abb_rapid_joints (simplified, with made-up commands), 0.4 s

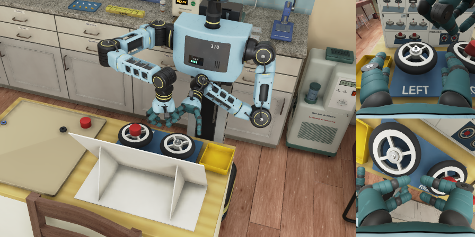R joints 92 30 -86 101 -87 96 -48, 449 -75 145, -1 -1 -100, 48 -88 1, 15, tips 18 -16 109, 19 15 109, -19 15 109, -19 -15 109. L joints 17 14 -77 130 -47 -97 153, 388 -5 108, 93 -1 -37, -1 -100 0, 112, tips 19 66 131, 19 -66 131, -19 -66 131, -19 66 131. Torso joints 691. Base. Camera 1495 290 1112, -73 -21 -64, -31 95 4
T_ROB_R: MoveAbsJ [91.9,30.1,-85.7,100.7,-87.4,95.5,-47.7], v10, fine, tool0;
T_ROB_R: g_MoveTo 14.6;
T_ROB_R: Set_thumb [18.5,-15.6,109.5];
T_ROB_R: Set_index [18.6,15.1,109.1];
T_ROB_R: Set_middle [-18.6,15.3,109.3];
T_ROB_R: Set_ring [-18.6,-15.4,109.4];
T_ROB_L: MoveAbsJ [17.1,14.3,-76.8,129.7,-46.9,-97.4,153.0], v10, fine, tool0;
T_ROB_L: g_MoveTo 111.7;
T_ROB_L: Set_thumb [18.6,66.1,131.1];
T_ROB_L: Set_index [18.6,-66.1,131.0];
T_ROB_L: Set_middle [-18.6,-65.6,131.1];
T_ROB_L: Set_ring [-18.6,66.4,131.4];
Set_torso [690.7];
Set_base [0.0,0.0,0.0];

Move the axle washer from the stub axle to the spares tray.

T_ROB_R: MoveAbsJ [88.3,19.8,-88.6,94.9,-91.5,91.1,-44.5], v200, fine, tool0;
T_ROB_R: g_MoveTo 15.0;
T_ROB_R: Set_thumb [18.5,-15.8,109.8];
T_ROB_R: Set_index [18.6,15.9,109.4];
T_ROB_R: Set_middle [-18.6,15.9,109.6];
T_ROB_R: Set_ring [-18.6,-15.3,109.6];
T_ROB_L: Set_middle [-18.6,-65.7,131.0];
T_ROB_L: Set_ring [-18.6,66.3,131.5];
Set_base [0.1,0.2,0.0];
